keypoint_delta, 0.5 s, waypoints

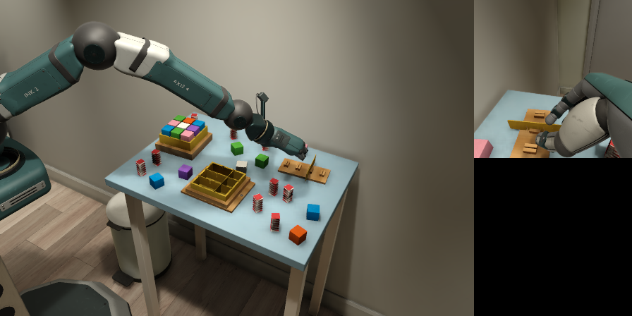R 180 648 929, 33 74 58, 82 8 -57, 6, tips 15 32 125, 16 62 125, 7 44 74. Base. Camera 743, 1 59 81, 100 -2 0

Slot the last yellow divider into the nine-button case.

R554491515502500498495499503t500500500i500500500m500500500 B500500500
